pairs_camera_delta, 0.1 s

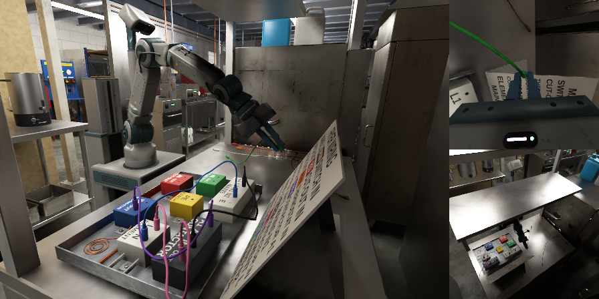R 157 -12 713, 66 75 -4, 66 -61 -43, 11. Base. Camera 356, 1 -96 -28

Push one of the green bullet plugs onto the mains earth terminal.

position x=-37 y=-3 z=-35 rotation rx=+7.2 ry=+6.1 rz=+0.8 grip=-11 | base forward=+0 left=+0 turn_left=+0.0
